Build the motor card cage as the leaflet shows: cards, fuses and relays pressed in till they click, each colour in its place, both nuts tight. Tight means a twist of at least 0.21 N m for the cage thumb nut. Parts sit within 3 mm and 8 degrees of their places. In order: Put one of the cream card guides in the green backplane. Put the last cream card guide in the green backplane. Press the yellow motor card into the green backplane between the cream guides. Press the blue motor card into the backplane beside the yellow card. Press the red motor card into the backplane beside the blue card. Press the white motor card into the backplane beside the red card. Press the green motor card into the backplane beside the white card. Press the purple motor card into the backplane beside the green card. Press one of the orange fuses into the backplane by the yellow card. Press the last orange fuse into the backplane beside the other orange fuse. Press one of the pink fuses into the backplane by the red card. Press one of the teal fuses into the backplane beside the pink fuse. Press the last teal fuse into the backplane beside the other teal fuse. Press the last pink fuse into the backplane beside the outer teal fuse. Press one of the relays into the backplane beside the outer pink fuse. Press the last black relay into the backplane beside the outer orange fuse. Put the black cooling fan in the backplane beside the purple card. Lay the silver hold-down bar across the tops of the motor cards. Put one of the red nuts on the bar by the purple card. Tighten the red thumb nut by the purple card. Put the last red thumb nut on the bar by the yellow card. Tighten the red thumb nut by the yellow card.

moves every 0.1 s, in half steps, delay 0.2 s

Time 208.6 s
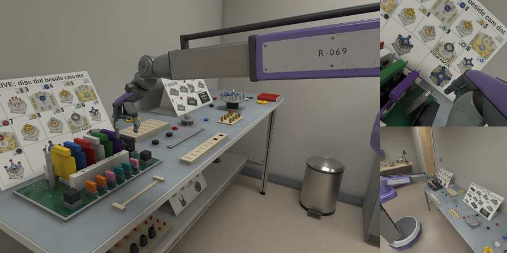C518 R445570462501600497414502551049t515501622i515593621m506536586r492531577l482532569e491516437

hold
Rt500496500
hold
hold
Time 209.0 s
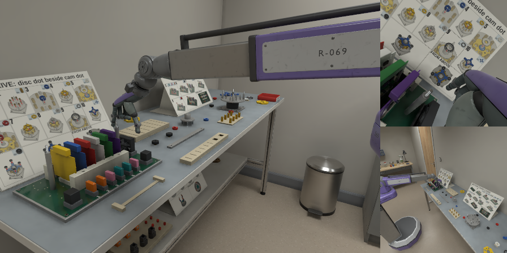C518 R445570462501600497414502551064t515490622i516603619m506536586r492531578l482532570e491516437

R515502512t500502500i500499501
R533506526t500505500i499495502
R551512543t500508500i499492502
R566516555t500510500i499491503
R576518566502500500500t500510499i500491501
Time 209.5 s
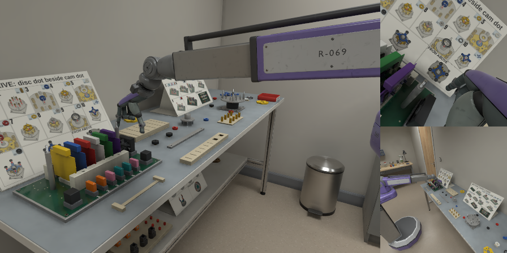C518 R450572466501600497414502551059t515494622i515600620m506536586r492531578l482532570e494517440

R583520573t500510494i500491495
R587522576502500500500t500511487i500490489
R587522574t500509487i501490485
R587522576502500500500t501509490i502490489
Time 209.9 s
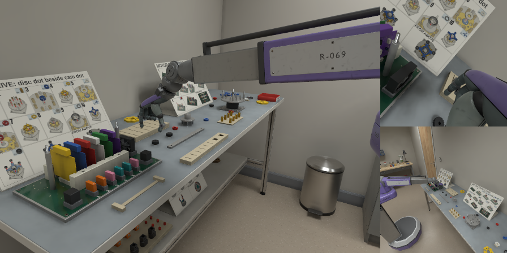C518 R467576481500600498414502551039t515507619i515587619m506536586r492531578l482532570e507521451

R587522576t502509494i502491494
R585522573t501508496i501492498
R578520567502500500500i500498499
R564526555t500504499i500497500
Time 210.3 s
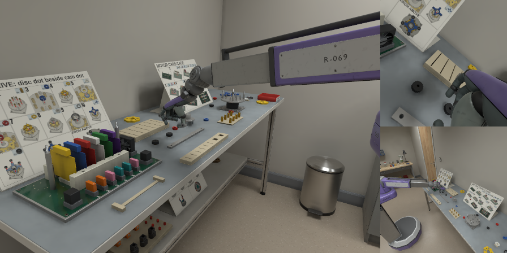C518 R485582497500600499414501551021t517519606i517575606m506536586r492531578l482532570e524525465

R546532538502500498500i500496499r500500499
R525534521t500501500i500499500r499500500
R513532510t500501499i500498499
R504520501i500501500
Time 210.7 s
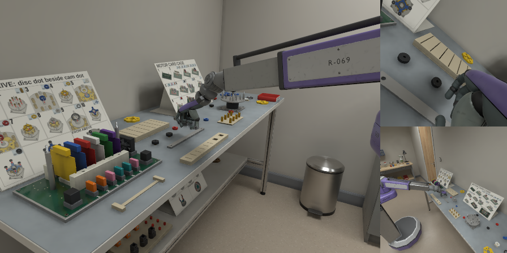C518 R498588508500600500414500551014t517524604i517570605m506536586r492531578l482532570e535531476

R500506498
hold
hold
Ri500499500
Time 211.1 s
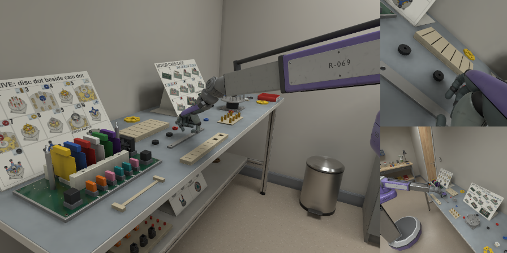C518 R499592509500600500414500551014t517525604i517571605m506536586r491531578l481532570e536535477

hold
R500502498
R499506496
R499508494500502500500
R501510496
R500510498
